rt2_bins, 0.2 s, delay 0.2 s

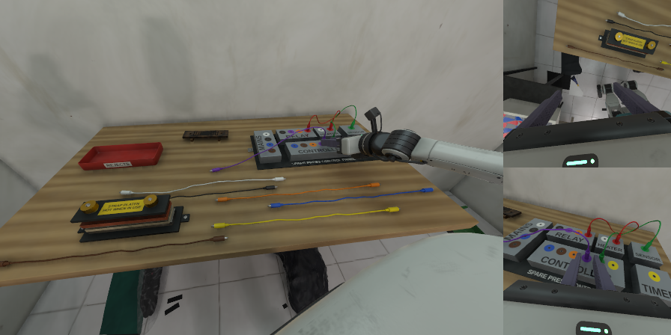R 504 -568 65, 85 -17 -50, -20 -98 -1, 30. L 411 326 286, 0 0 -100, 0 -100 0, 128. Base. Head -29 42. Camera 144 -40 439, 66 -36 -66, -48 -88 0

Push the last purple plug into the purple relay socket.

0 133 148 141 147 142 117 196 128 128 128 128 128 128 0 128 128 128 128 128
